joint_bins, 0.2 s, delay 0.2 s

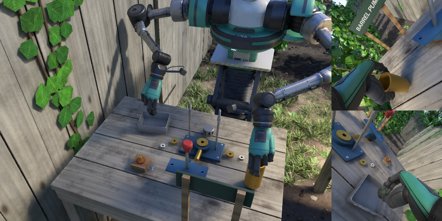R joints 27 81 -42 130 35 -60 47, 430 -301 96, 2 -19 -98, 99 14 0, 4, tips 15 35 124, 25 56 125, 6 53 125, -10 43 56, -22 42 51. L joints 87 36 -97 88 -134 67 -119, 608 156 107, -1 19 -98, -100 0 1, 49, tips 15 -13 124, 24 -78 126, 7 -77 125, -11 -43 56, -22 -41 51. Torso joints 272. Base. Camera 1278 115 833, -72 -30 -62, -36 93 -3

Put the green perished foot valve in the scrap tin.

122 120 123 121 114 133 131 0 128 128 128 128 127 128 128 128 128 128 128 128 128 128 128 128 128 128 128 128 128 128 91 128 128 128 128 128 128 128 128 128 128 128 128 128 128 128 128 128 128 128
